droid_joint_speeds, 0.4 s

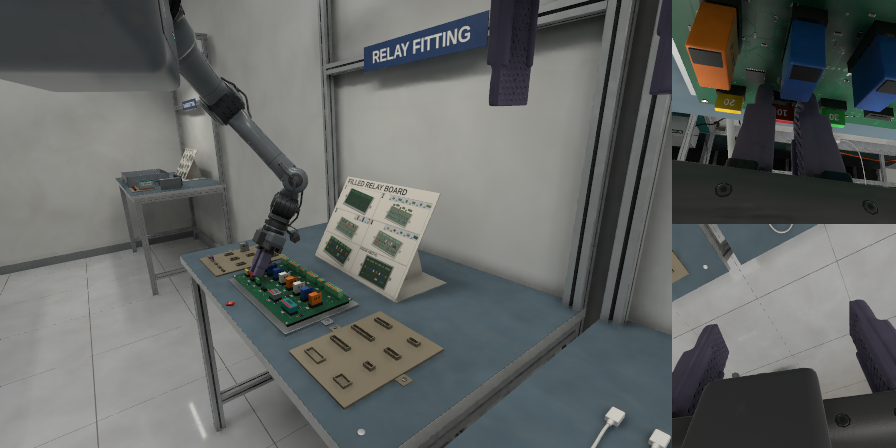R joints -8 131 7 137 -56 24 150, 330 -359 462, 0 0 -100, 0 -100 0, 94. L joints 41 60 -93 74 -66 5 -64, 203 449 38, -49 -16 -86, 27 -96 2, 18. Torso joints 619. Base. Camera 115 -525 443, 31 91 -28, 94 -34 -4

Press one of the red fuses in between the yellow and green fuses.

[0.00, 0.00, 0.00, 0.00, 0.00, 0.00, 0.00, 0.00, 0.00, 0.01, 0.00, 0.01, 0.00, 0.00, 0.00, 1.00, -0.001, 0.000, 0.000, 0.000]
